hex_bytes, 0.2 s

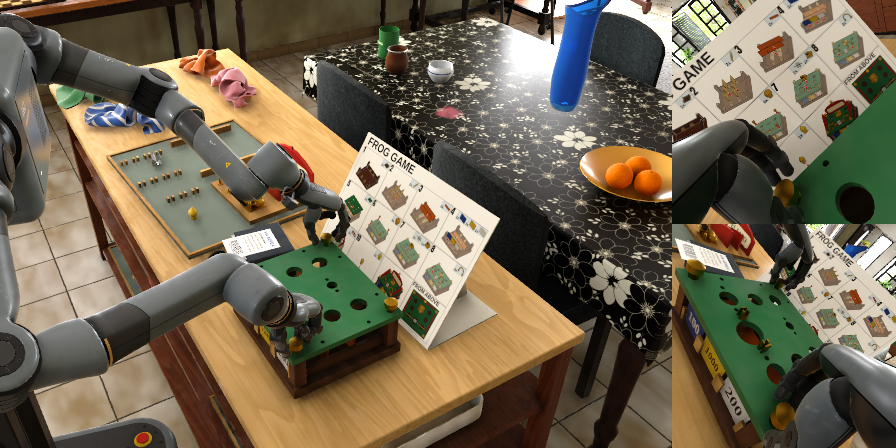R -79 854 842, 0 100 -1, 53 0 85, 32, tips 17 23 123, 26 72 125, 6 72 125, -13 40 66. L -25 854 1156, 0 100 -1, -93 0 -37, 32, tips 17 -23 123, 26 -71 124, 6 -71 125, -13 -41 65. Base. Camera 983, 0 58 82, 100 1 0

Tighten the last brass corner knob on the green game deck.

8008008007FA8027EAAAA80080080080080080080080080080080080080A7EF80780980030EAB7800800800800800800800800800801808815800800800
